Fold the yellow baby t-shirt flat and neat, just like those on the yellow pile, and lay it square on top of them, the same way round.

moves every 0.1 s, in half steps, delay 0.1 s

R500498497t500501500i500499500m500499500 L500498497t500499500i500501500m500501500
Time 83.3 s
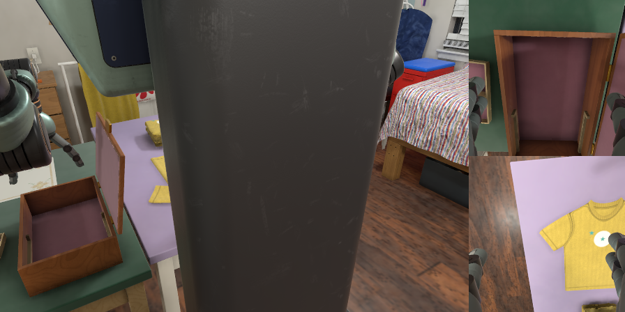C527 R530572487500600500412500453126t500425646i512574647m488574647e571540423 L382598431500600500588500547126t500575645i512426647m488426647e419547361

R500498497500504500500t500503501i500498501m500498501 L500494497501502502500t500497501i500502501m500502501
R497500497500508500500t500507503i500495502m500495502 L499484498503506503500t500492503i500506502m500506502
R496500495500512500500t500503501i500498501m500498501 L500478500503510503500t500498501i500502501m500502501
R496500495500514500500t500511503i500492502m500492502 L502476499503514503500t500489503i500509502m500509502
R497502497500516500500t500499499i500502499m500502499 L500474497505514503500t500500498i500501499m500501499
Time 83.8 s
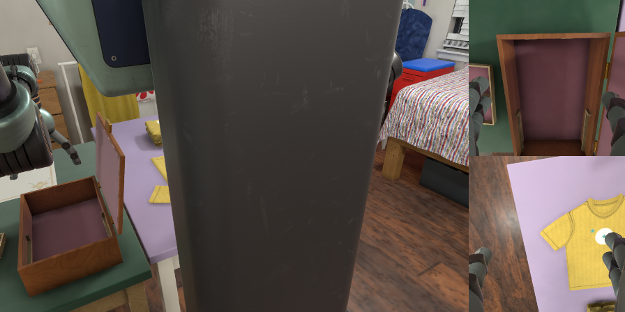C527 R530573486500600500408500460121t500431648i512570648m488570648e570540423 L382594431498600502591501541122t500569648i512430648m488430648e420547360

R496502495500518500500t500507502i500494502m500494502 L499470498505516503500t500500498i500501499m500501499
R496502495502520499500t500497497i500501498m500501498 L497468500504516505500t500502497i500500498m500500498
R496504495502520499500t500499497 L499466498505518506500t500498499i500502499m500502499
R496504495500522500500t500498497i500501498m500501498 L499466498505520506500t500496499i500503499m500503499
R495504494501522502500t500502499i500498499m500498499 L500464497505520506500t500495500i500505500m500505500
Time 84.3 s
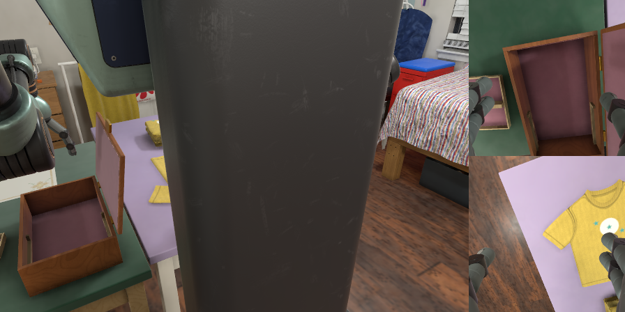C527 R529574486500600500402500478118t500433646i512567647m488567647e569541422 L381586432494600507597504525114t500566646i512435647m488435647e421548359

R495504494501524502500t500504500 L500462497507520505500
R495504494500526500500t500504500i500496500m500496500 L500462497507522505500t500497500i500505500m500505500
R493504495500528500500t500503500i500496500m500496500 L499460498507524508500t500491500i500510500m500510500
R493504495500528500500t500503500i500495500m500495500 L499462498507524508500t500494502i500505501m500505501
R493506495500528500500t500506500i500498500m500498500 L500462497508524506500t500499500i500502500m500502500
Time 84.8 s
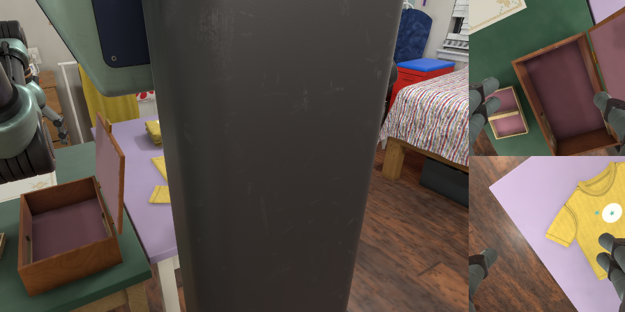C527 R527576485500600500400500503107t500438646i512562647m488562647e567543421 L381575432490598515599509505096t500557646i512444647m488444647e422549358

R493506495500528500500t500507502i500494501m500494501 L500460497508524506500t500495500i500505500m500505500
R493504495500528500500t500500499i500497500m500497500 L500462497508526509500t500493499i500510499m500510499
R493504495500530500500t500506499i500490499m500490499 L502462496508528512500t500491499i500510499m500510499
R493506495500530500500t500507499i500491499m500491499 L505462496508532512500t500492500i500511500m500511500
R495506494500528500500t500509499i500491499m500491499 L506460498509534513500t500493500i500506500m500506500
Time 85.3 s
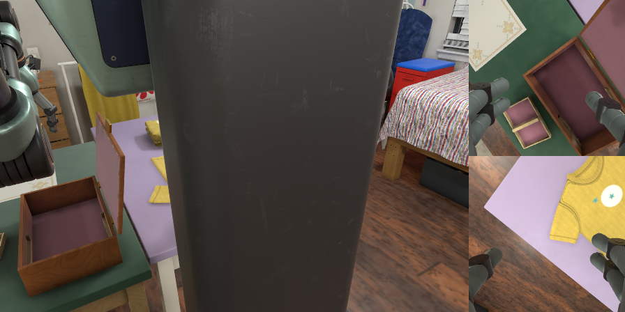C527 R525578485500600500405500531089t500446645i512552647m488552647e565544420 L382565432487596526596519479078t500549645i512454646m488454646e422550356

R495506494500528500500t500507500i500495500m500495500 L507462499509532516500t500494500i500505500m500505500
R493506495500530500500t500506500i500495500m500495500 L510462499509532516500t500494500i500506500m500506500
R495506497500530500500t500506500i500495500m500495500 L513464500507534515500t500493500i500511500m500511500
R493504495503528500500t500507500i500495500m500495500 L513468500509534513500t500491500i500506500m500506500
R495504494503528500500t500507500i500495500m500495500 L513474500509532513500t500489500i500511500m500511500
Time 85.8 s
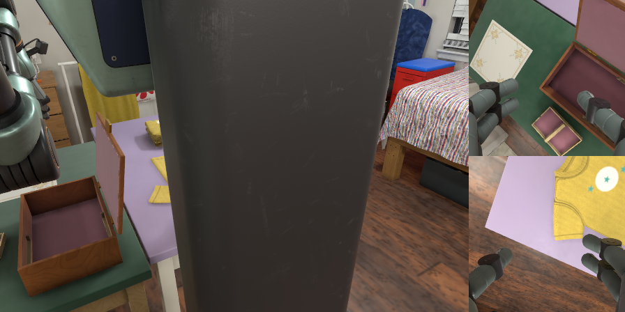C527 R523580484500600500417500555072t500456645i512544646m488544646e563545419 L384555433483591538581535453058t500539646i512465647m488465647e424551355

R495504494500528500500t500506500i500495500m500495500 L514480498509530513500t500490500i500505500m500505500
R495504497500526500500i500495500m500495500 L517484501508528512500t500495500i500505500m500505500
R495504497500524500500t500504500i500495500m500495500 L518488503505526509500t500496499i500503499m500503499
R495504497500522500500t500505500i500495500m500495500 L520490504504524507500t500491498i500508499m500508499
R495504497500522500500i500495500m500495500 L522490505504524507500t500499500i500501500m500501500
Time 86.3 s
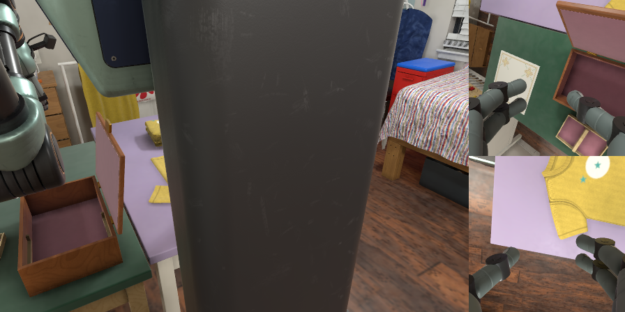C527 R522582483500600500432500574058t500463645i512538646m488538646e561547418 L389551434485587548563545437040t500529645i512472646m488472646e427552353

R496502495500522500500t500505500i500495500m500495500 L525492505502522506500t500494499i500504500m500504500
R496502495500520500500t500504500i500495500m500495500 L525494505502520506500t500503501i500498501m500498501
R496502495500516500500t500504500i500495500m500495500 L524494503502518506500
R496502495500516500500t500501500i500499500m500499500 L524496503502516506500
R496502495501514502500t500509498i500493499m500493499 L521496503501514504500i500499500m500499500
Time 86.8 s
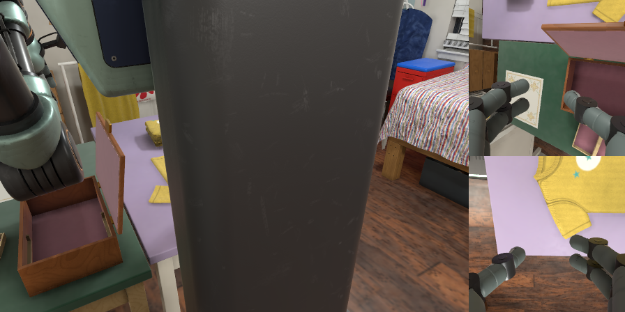C527 R521583483500600500447500585046t500468645i512532647m488532647e559547417 L396550436489585552547550427039t500528645i512473647m488473647e434552354

R497502497501512502500t500503500i500496500m500496500 L518498503501512504500
R497500497500510500500t500509498i500493499m500493499 L510498502
Rt500517495i500486497m500486497 L504498499500502500500
Rt500498501i500500501m500500501
hold
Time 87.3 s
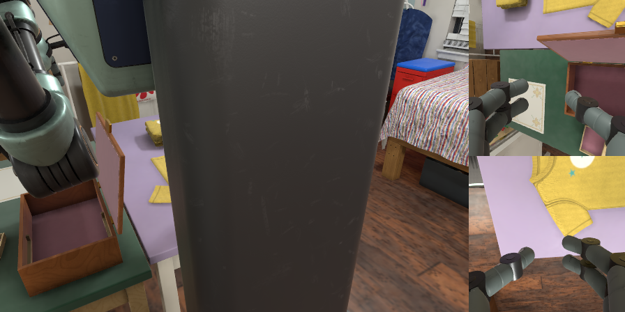C527 R520584483500600500453500588021t500483642i512520645m488520645e559548417 L398550437491585553542551425039t500529646i512472647m488472647e438552355

Ri500507502m500507502
hold
R503496497 L499498496
R502496496 L499496496
R500496494 L500496494
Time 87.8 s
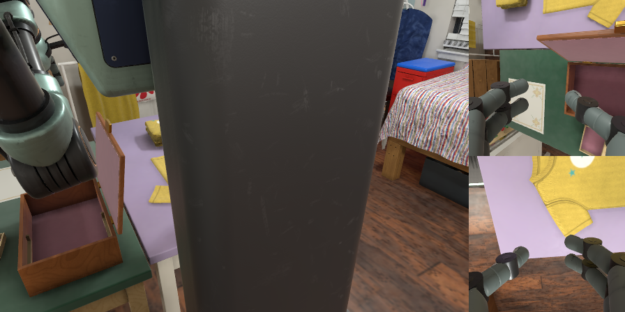C527 R521583483500600500453500588039t500472645i512527647m488527647e559547417 L398550437491585553542551425039t500529646i512472647m488472647e437552355

hold
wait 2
R499498498
R496498498 B500498500
R493498495 B499497500
R492498494 B499495500
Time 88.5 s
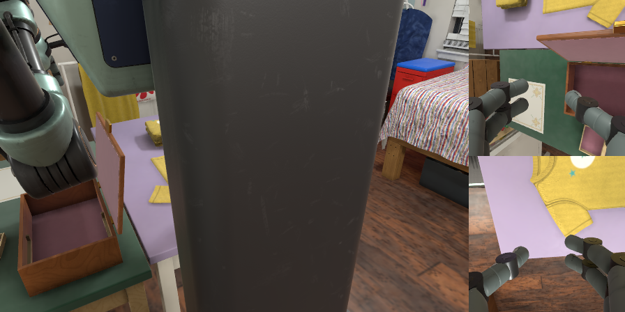C527 R520583482500600500453500588039t500472645i512527647m488527647e559548417 L398550436491585553542551425039t500529646i512472647m488472647e438552355

R489498494 B499494500
R486498493 B498492500
R484498493 B498491500
R481496493 B498490500
R478498493 B498489500
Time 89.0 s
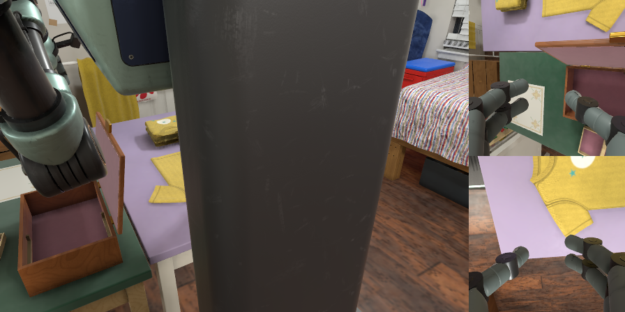C527 R520583482500600500453500588039t500472645i512527647m488527647e559549417 L403550438491585553542551425039t500529646i512472647m488472647e442552357

R477500491 B497488500
R475498490 B497487500
R474496488 B497486500
R471498488 L500498497 B497484500
R470498489 B497484500
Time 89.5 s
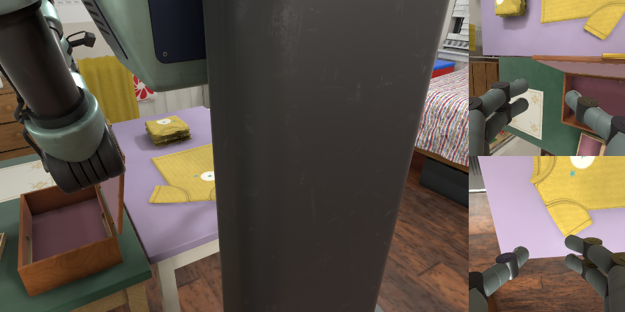C527 R520583482500600500453500588039t500472645i512527647m488527647e558551417 L409550440491585553542551425039t500529646i512472647m488472647e450552359

R471498491 B497485500
R470498489 B497484500
R468500488 B497484500
R468500488 B496484500
R470498489 B496484500
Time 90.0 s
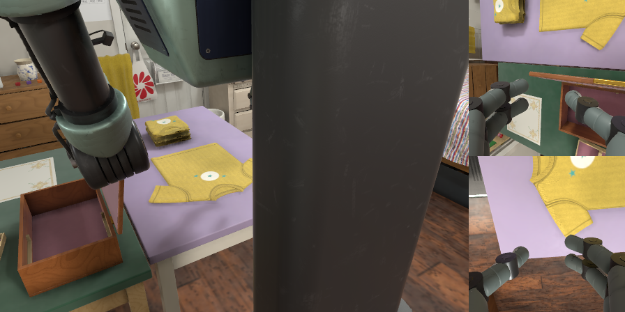C527 R520583482500600500453500588039t500472645i512527647m488527647e556552417 L418550442491585553542551425039t500529646i512472647m488472647e458552361

R470498489 B497484500
R472498489 B497485499
R474498491 B497486499
R472496489 B497486500
R475496490 B498487501
